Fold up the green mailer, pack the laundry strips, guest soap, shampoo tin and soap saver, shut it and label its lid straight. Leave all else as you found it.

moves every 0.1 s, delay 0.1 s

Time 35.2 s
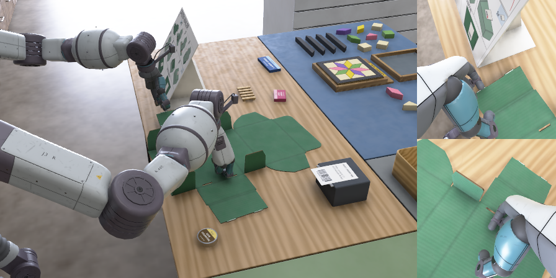C535 R496728538483581557538559428031t524522637i524593639m509554593e450668423 L450721604531581451521444420034t524478637i523402640m508446593e328670634

Ri497527500 L505527499492501498500i501503498
L514504487489501496500
L517489483491501497500
L517479485493501498500
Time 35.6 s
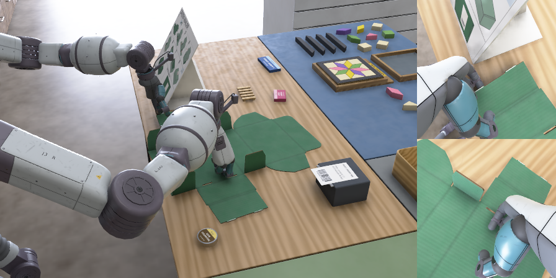C535 R496728538483580557538559429032t524522637i524594639m509554593e450668423 L451726602534573441518433428032t524478637i524405638m508445593e324672633

L518475484494501498500
L518476483494501498500i500502500m500500501
Ri497525501 L516476481493501498500i500503500
L514476480493502498500i500503499
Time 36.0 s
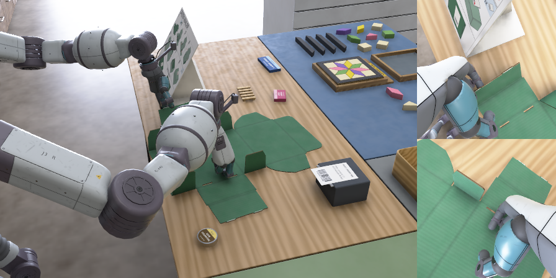C535 R496728538483580557538559429032t524522637i524594639m509554593e450668423 L456715596536568436515428432033t524478637i524404639m508446592e328672633

L513477479493502498500i500503499e510498499
L514479476493501498500
Ri497525501 L516482471494501498500i500502500
L519485466494501499500
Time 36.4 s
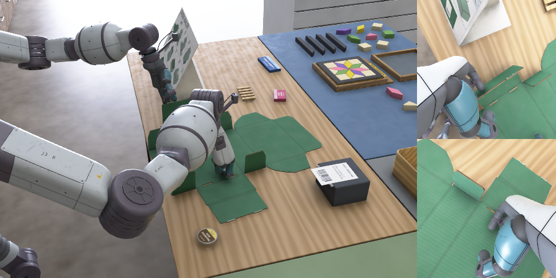C535 R496728538483581557538559428032t524522637i524594639m509554593e450668423 L460704586537560429511421439032t524478637i524406638m508446593e332672632

Ri497524501 L520491463
Ri498524501 L521497462498501500500
L521502460i500499501
R501521497 L518503467499500500500
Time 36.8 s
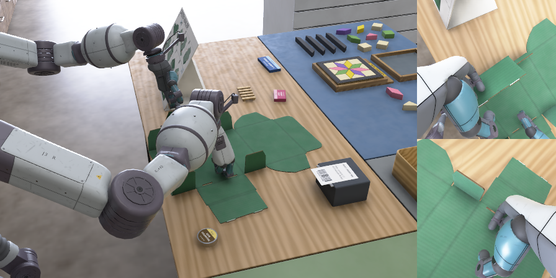C535 R496728538483580557538559428032t524522637i524594639m509554593e450668423 L467699570537556426509418443031t524478637i524408638m508446593e341675626

R499506497i498524501 L506501497i500498501e502498501
R496488495i498523501 L493500527501500501500i500497501
R485474491 L486499542
R472466489i499503500e497493473 L483502541501500500500i499498500
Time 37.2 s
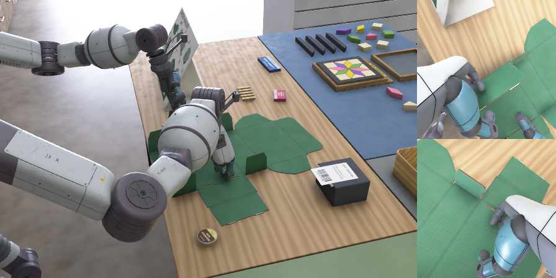C535 R495724537480579558537561430042t524522637i522614640m509554593e450667421 L468699572536557426510419442032t524478637i524406639m508446593e344675626

R461469487505500503500i501483499e495494471 L482509539
R457477486506499504500i502479499 L483516538
R454487486508499505500 L484520538501500501500i500501500
R452492488509499506500i501493499 L487519534
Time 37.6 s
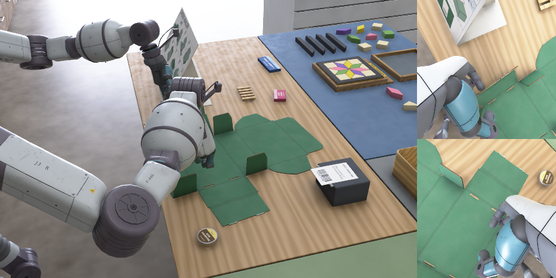C535 R478710532478574564535567435034t524522637i523599639m509554593e448665409 L460702589537557427509419442033t524478637i524405639m508446593e332671632

R450494488510499506500 L492513520
R449494487510499506500e480507464 L496506506
R452497486511500506500e479505464
R460501484511500506500 L500503499
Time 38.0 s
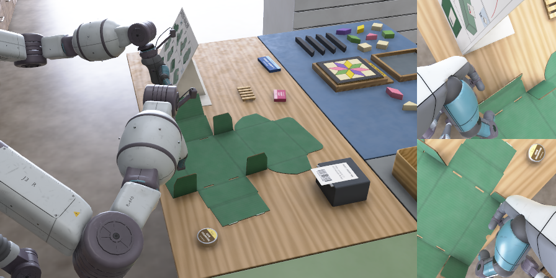C535 R457706527473562574530578445032t523522637i524595638m509554593e441669394 L457705596537558427510420441032t524478637i524405639m508446593e326670634

R473511480510499506500
R487519477510499506500
R500528473511499506500
R507530473510500506500
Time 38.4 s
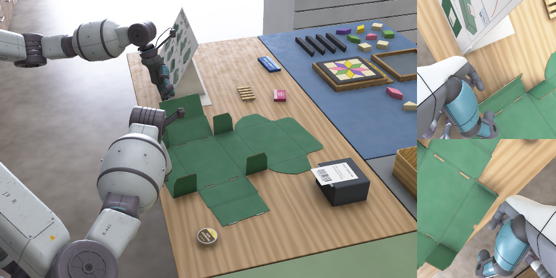C535 R448710518469548582524587458032t523522637i524595638m509554593e431671378 L457705596537558427510420441032t524478637i524405639m508446593e326670634

R506520482506500503500
R502508493502500501500
hold
hold
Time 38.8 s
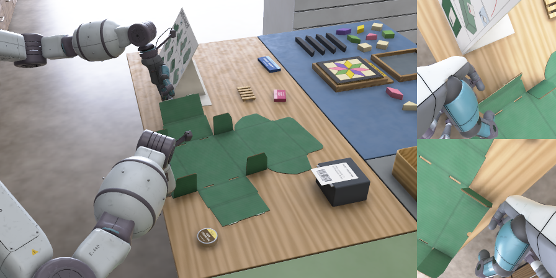C535 R450716512467541585520591464032t523522637i524595638m509554593e424670368 L457705596537558427510420441032t524478637i524405639m508446593e326670634

hold
hold
L500502498
R499501499
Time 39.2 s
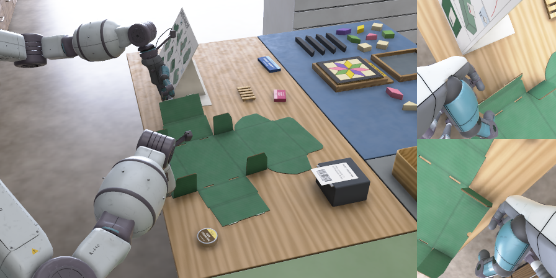C535 R450716512467541585520591464032t523522637i524595638m509554593e424670368 L457706596536558427510420441032t524478637i524405639m508446593e326670634

hold
L500502500
hold
hold
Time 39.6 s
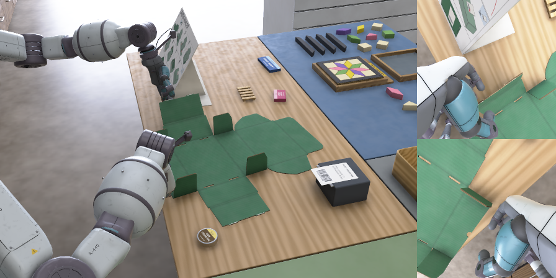C535 R450716512467541585520591464032t523522637i524595638m509554593e424670368 L457706596536558427510420441032t524478637i524405639m508446593e326671634

L495485514502507500500t499504506i499497506
L492470525503514499500t498505508i498495508
L497467519503516498500
L504478501503517498500t498502503
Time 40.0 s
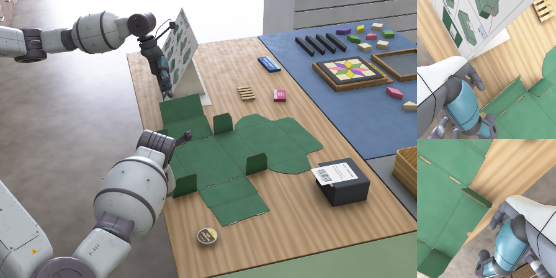C535 R450716512467541585520591464032t523522637i524595638m509554593e424670368 L455698602528560425501422438038t523482643i522401645m508446593e326666636

R500501500 L515485480503517498500t498500501e527494496
L523490464503517499500t500500501e536498490
L527495456503517499500t501500500e542502485
L526498455503516498500
